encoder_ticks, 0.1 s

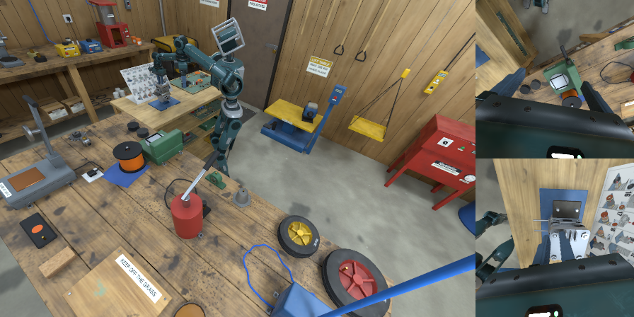R joints 85 33 -75 73 -98 101 -16, 563 -208 1089, 0 0 -100, 82 -57 0, 19. L joints 151 56 -118 87 -59 115 -150, 390 357 1351, 0 0 -100, 0 100 0, 110. Torso joints 485. Base. Camera 433 1571 1887, -26 -67 -69, -96 25 12
3018,2418,1197,2879,935,3194,1864,19,3765,2684,701,3039,1380,3359,343,110,485,0,0,2048

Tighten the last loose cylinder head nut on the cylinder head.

3024,2420,1187,2878,943,3189,1544,19,3765,2684,701,3039,1380,3359,343,110,485,0,0,2048
